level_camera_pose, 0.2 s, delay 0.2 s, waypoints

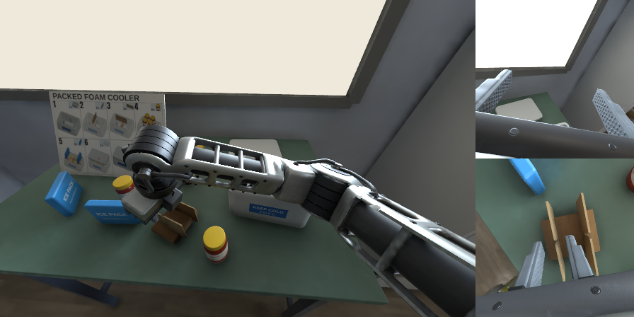R -184 334 211, -31 94 14, 42 0 91, 30. L -109 -58 295, 66 15 74, 75 -14 -64, 110. Base. Camera 440, 0 64 77, 100 0 0
R454584303469594514542500591030 L473485324566515574575486436110 B500500500

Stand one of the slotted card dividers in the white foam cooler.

R454592303
